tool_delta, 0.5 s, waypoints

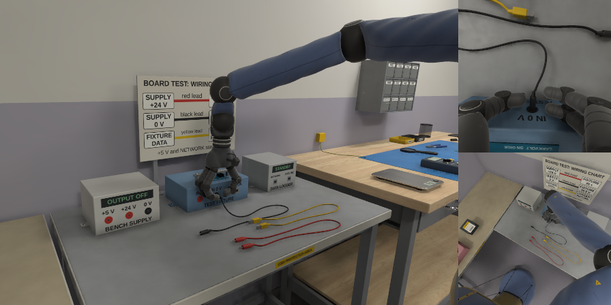R -20 394 997, -1 100 0, -81 -1 -59, 30, tips 0 -26 158, 15 24 160, -15 30 159. Base. Camera 437, 1 23 97, 100 -3 0

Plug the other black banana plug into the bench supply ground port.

R529516476500487476497t500500501i500500500m500494501 B500500500
